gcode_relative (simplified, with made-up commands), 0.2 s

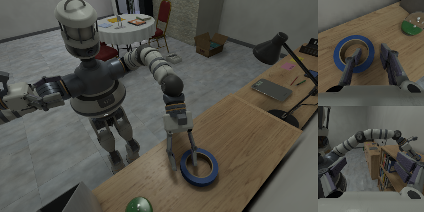R 250 -168 180, 22 97 -7, 97 -22 -2, 120. L 655 17 37, 64 -37 -67, -50 -87 0, 52. Camera 811 -175 494, -59 43 -68, 62 78 -4

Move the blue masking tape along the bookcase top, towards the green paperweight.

T2 G91 G1 X-22.8 Y13.4 Z21.8
